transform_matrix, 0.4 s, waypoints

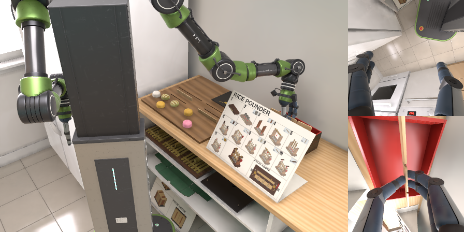R 122 -783 136, -5 -27 -96, 62 -77 18, 0, tips 0 -7 144, 12 8 146, -12 7 146. L 145 223 124, 25 1 -97, -97 -5 -25, 126, tips 0 75 145, 12 -74 147, -12 -74 147. Base. Camera -1080 -183 987, 83 -5 -56, -7 -100 -2
right matrix: 0.786 0.616 -0.050 0.122 0.584 -0.766 -0.269 -0.783 -0.204 0.182 -0.962 0.136; gripper: 0.000; thumb: 0.000 -0.007 0.144; index: 0.012 0.008 0.146; middle: -0.012 0.007 0.146
left matrix: 0.053 -0.967 0.248 0.145 -0.999 -0.051 0.014 0.223 -0.001 -0.248 -0.969 0.124; gripper: 0.126; thumb: 0.000 0.075 0.145; index: 0.012 -0.074 0.147; middle: -0.012 -0.074 0.147
base: 0.000 0.000 0.000

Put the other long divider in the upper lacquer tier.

right matrix: 0.845 0.527 -0.089 0.110 0.495 -0.834 -0.242 -0.786 -0.202 0.160 -0.966 0.133; gripper: 0.001; thumb: 0.000 0.014 0.132; index: 0.012 -0.010 0.137; middle: -0.012 -0.010 0.137
left matrix: 0.053 -0.966 0.252 0.145 -0.999 -0.051 0.014 0.223 -0.001 -0.252 -0.968 0.124
